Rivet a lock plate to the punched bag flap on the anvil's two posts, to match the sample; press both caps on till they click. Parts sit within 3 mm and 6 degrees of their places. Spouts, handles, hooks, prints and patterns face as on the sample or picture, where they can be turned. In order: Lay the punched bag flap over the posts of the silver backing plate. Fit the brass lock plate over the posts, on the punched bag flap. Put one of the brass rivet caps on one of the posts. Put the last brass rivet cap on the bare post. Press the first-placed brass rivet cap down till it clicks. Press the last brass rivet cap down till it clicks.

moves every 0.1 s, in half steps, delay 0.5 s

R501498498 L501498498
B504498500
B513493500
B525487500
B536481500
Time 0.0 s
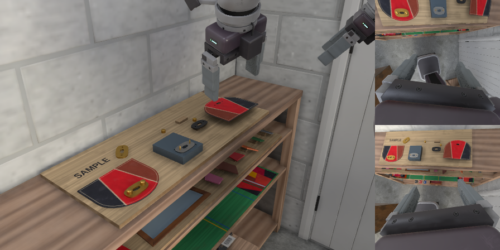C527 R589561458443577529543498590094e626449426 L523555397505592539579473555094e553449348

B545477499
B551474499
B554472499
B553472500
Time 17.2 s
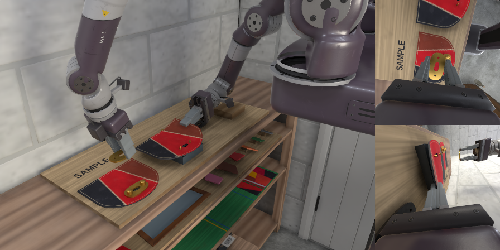C527 R499622481439529426482404478003e558545500 L462608423521594528578501438036e486497396

R503498499
hold
L504498501
R507496505 L514500509
R511494510 L527502520
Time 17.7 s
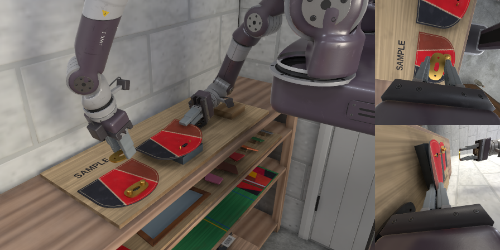C527 R498622481439529426482404478023e558545500 L462608423521594528578501438036e486497396

R518490520502500501500 L549506540
R523486525505500498500 L568508557
R524484526515500495500 L578510567
R521482523522502491500 L583512569500500500500
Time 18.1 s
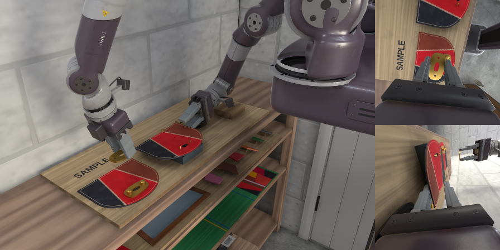C527 R499622481439529426482404478034e558545500 L462608423521594528578501438036e486497396

R518480520528502487500 L583514569
R516480519533502487500 L581514568
R512482519535502485500e500456496 L572516559e546516543
R511486523535502485500 L557516547
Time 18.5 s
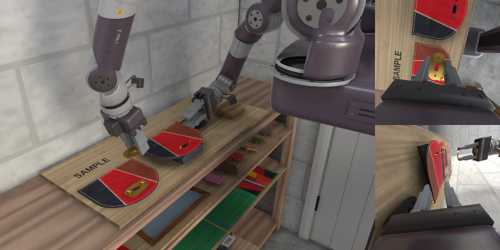C527 R502620485439531427481405476034e560542503 L471609431521594528578501438036e491496402

R509490527536502483500 L538514531
R508496531536502483500 L520510516500500500500
R506502536535502485500 L507506505
R505504538535502485500 L502500501
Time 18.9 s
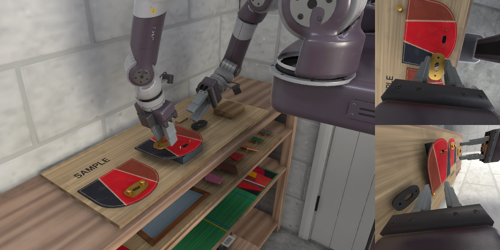C527 R506617490441549436473413458034e560526504 L489613447521594527578500438036e500496415

R505504538535502485500
R506504536535502485500
R505506532535502485500
R505508527535502485500
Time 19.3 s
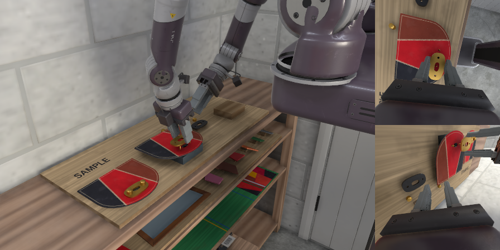C527 R508615496447570453463431438034e561513500 L497616455521594527578500438036e505500420

R504514518533502485500
R502518511533504485500
R501518509533504487500
R502516507530502488500
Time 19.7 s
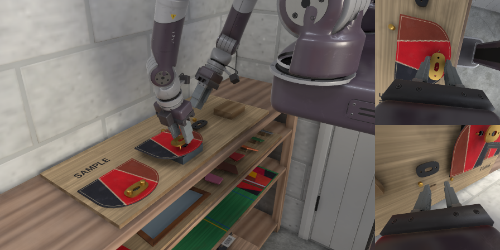C527 R508617505454585474456453423034e560507496 L497617455521594527578500438036e506500421

R500512504522502491500
R502506501515502495500
hold
hold
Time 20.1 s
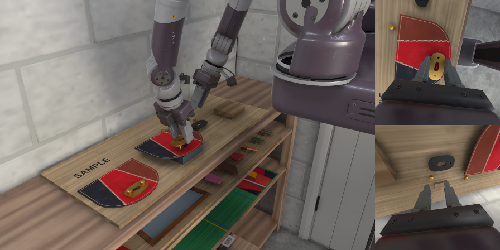C527 R509620510464593498451479415034e556505491 L497617455521594527578500438036e506500421

hold
hold
R501500498
L501500498
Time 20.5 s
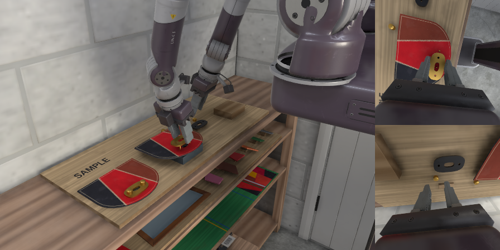C527 R509623511471594515449498414034e553506486 L497617455521594527578500438036e506500421

hold
L501498498
hold
hold
R500510500501500498495 L506502502
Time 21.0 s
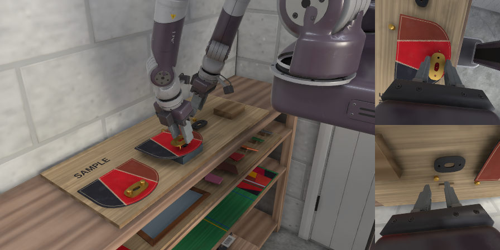C527 R509624511471594515449498414034e553506485 L497617455521594527578500438036e506500421

R497522501 L512508509
R496532505501500498500 L515512512499502502500
R493534506 L517514513
R497526503 L512512509
R497512501 L506510502
L503508499
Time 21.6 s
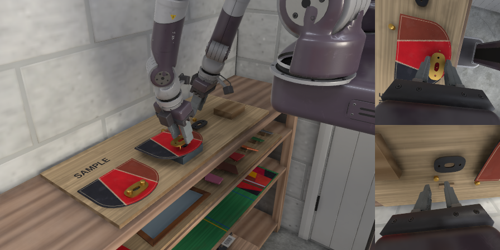C527 R509624511471595515449499414029e552507486 L498617456521594527578500438036e506500421

L501508498
R503498499 L501506498
hold
hold
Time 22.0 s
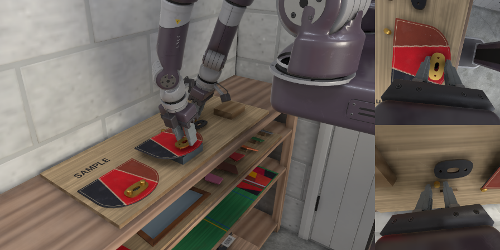C527 R507632512472595515449499414029e550514487 L500620458521594526578501437036e507503423

hold
R501500498501500498471 L501500498500500500514
hold
R503498499500500500500
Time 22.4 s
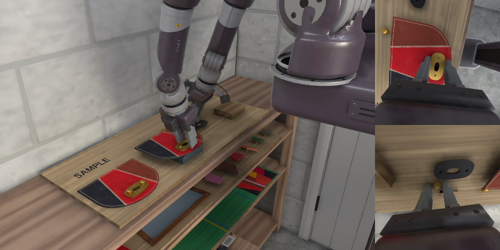C527 R507632512472595516449499414029e550514487 L500622458521594527578501437036e507505423

hold
L503500499
hold
R501498498
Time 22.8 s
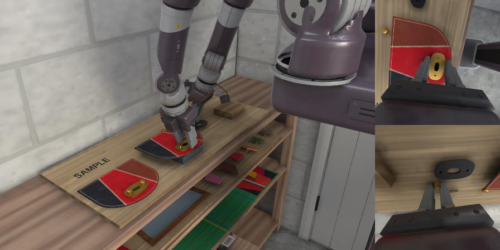C527 R507632512473595516449500414014e549514487 L500622458521594527578501437050e507505423

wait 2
R503492497 L501494498
R505484498 L501488498
R512474492500494500500 L497480501500494500500
R520464486500488500500 L493476508500488500500
R529458479500478500500 L489480517501480503500
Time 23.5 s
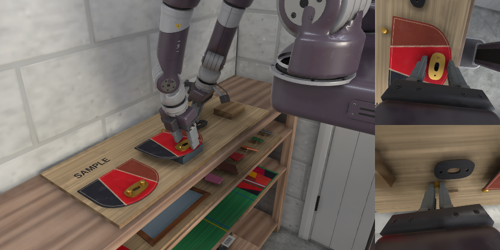C527 R507632512473595516449500414014e549514487 L500622458521594527578501437050e507505423

R538456473500468500500 L488488526501472503500
R543456471500464500500 L486492533500466500500
R543456471500462500500 L483496534500462500500
R541456470500462500500 L482496536502462501500
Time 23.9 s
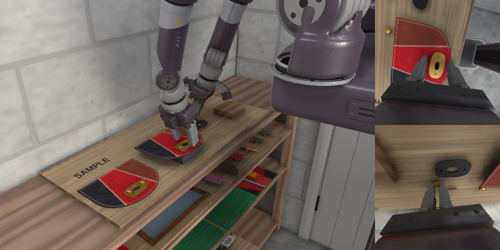C527 R509628511472595515452500412014e550511487 L499620459520594527580500440050e507503423

R538458472498464499500 L482496536502464501500
R530468477498472499500 L483496534502464501500
R520478486500482500500 L483498534501462503500
R512490492 L480496535501462503500
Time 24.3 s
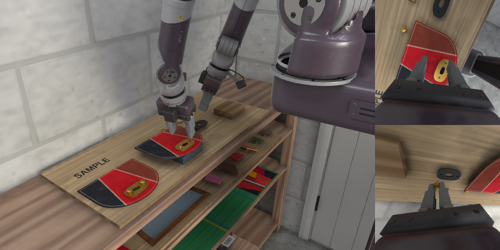C527 R517619506469595508473500404014e560503483 L496617465513594531591501458050e508501425

R504496495 L483496534500464500500
L483496534502464501500
L483498534502462501500
R501498496500498500500 L481496534502462501500
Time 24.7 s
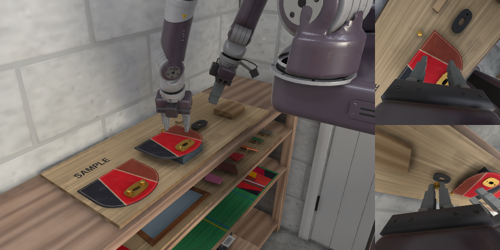C527 R524611501467594501496499400014e568495481 L492617473504594534599501486050e509502428

L484496532501464503500
L486498527501468503500
L488498521500474500500
L491498518500478500500
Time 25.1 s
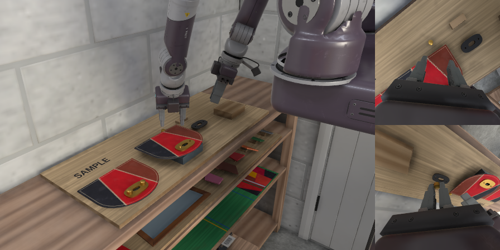C527 R524610501467594500498499400014e569494481 L488617481494594534599501514050e511502434

L491504514501476503500
L491508512501470503500
R503498499 L493514506500466500500
L495516502500466500500
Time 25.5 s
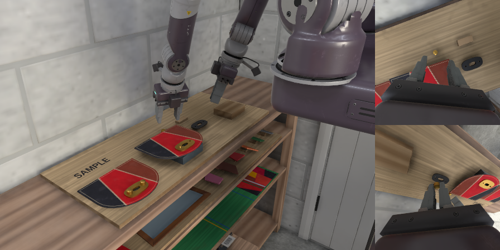C527 R524610501467594500499499400014e569494481 L484617487486594532592501539050e511502440

L495516502500472500500
L498514499500480500500
L498504499500488500500
hold
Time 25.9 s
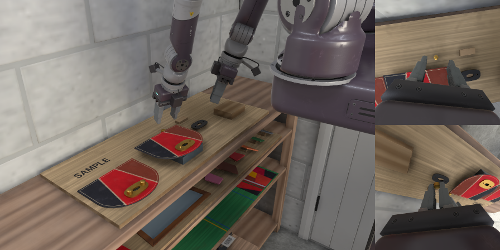C527 R524610501467594500499499400014e569494481 L483619490479593529582501557050e512504445

hold
hold
hold
hold
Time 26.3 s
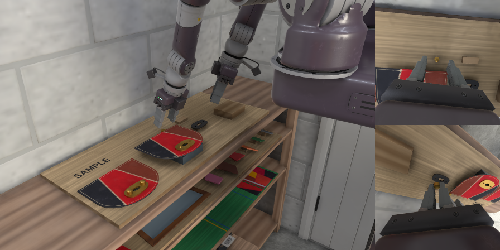C527 R524610501467594500499499400014e569494481 L482622491474594524570501571050e513508447

R499498497
R499496497
hold
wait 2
L499506497502500501479
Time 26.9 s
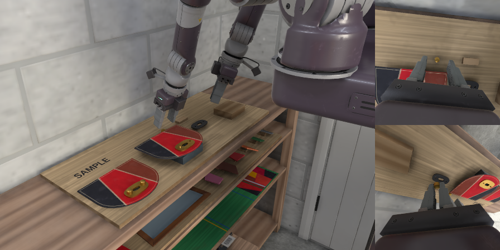C527 R524610501467594500499499400014e569494481 L481622491474594524569501572050e513509447

L496518500
L492526504503500499500
L491528507
L494522504
L497512501
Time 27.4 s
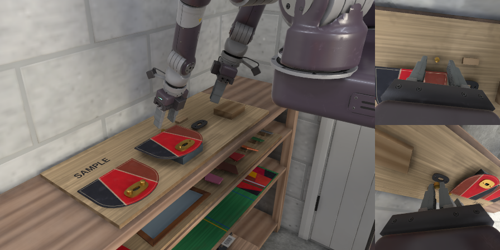C527 R524610501467594500499499400014e569494481 L481622491474594524569501572050e513509447

L500504500
hold
L501498496
hold
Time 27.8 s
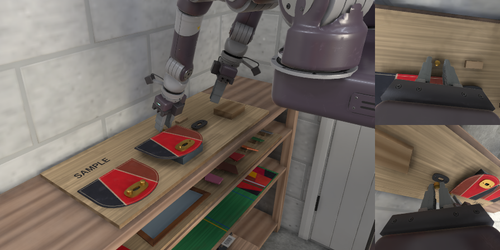C527 R524610501467594500499499400014e569494481 L480627492474593525569500572029e512515447

L501498496501500498471
hold
hold
hold
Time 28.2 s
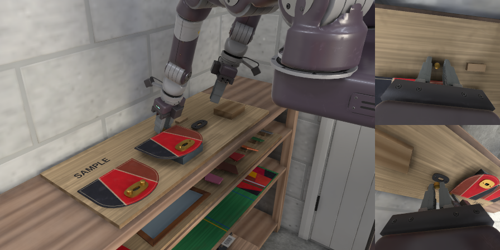C527 R524610501467594500499499400014e569494481 L479629493474593525569500572029e512517447

hold
L501492496
L503482492
L500466483500504500500
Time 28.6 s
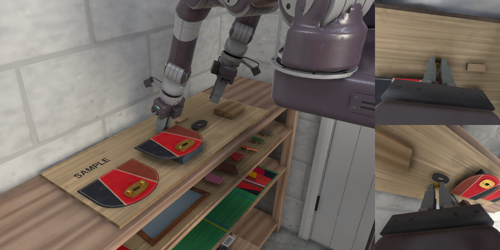C527 R524610501467594500499499400014e569494481 L479629493475593525569499572014e512517447

L496454471499508502500
R497500490500498500500 L490454462501510503500
R493500485500496500500 L491462456502510501500
R492500480500496500500 L493468450502512501500
R488500474500492500500e481494499 L490468447502512501500
R479506454500486500500 L485474431500516500500
